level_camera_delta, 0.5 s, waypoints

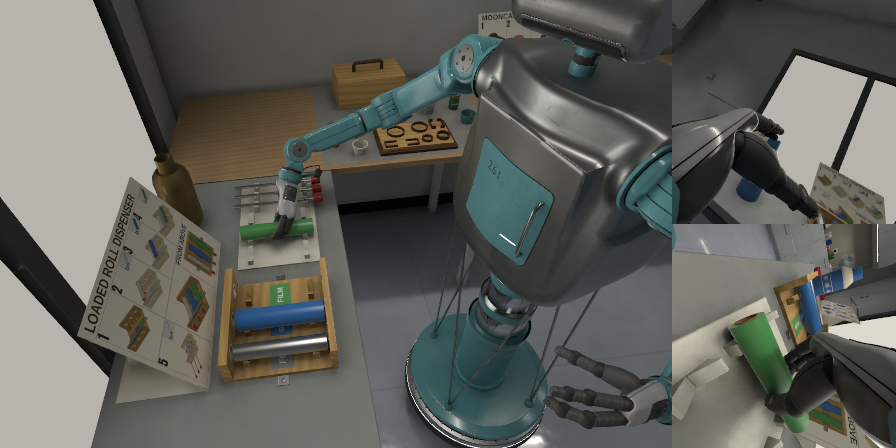R -194 843 826, -48 88 -6, 12 0 -99, 37, tips 15 22 124, 22 73 125, 4 73 125. L 300 597 281, -86 7 50, 48 43 77, 96, tips 15 12 123, 21 -106 124, 4 -106 125. Base. Camera 1660, -3 71 70, 100 4 0

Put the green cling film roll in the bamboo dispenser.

R500442495500500500486t501512498i500491498m500495499 L500500500 B500500500
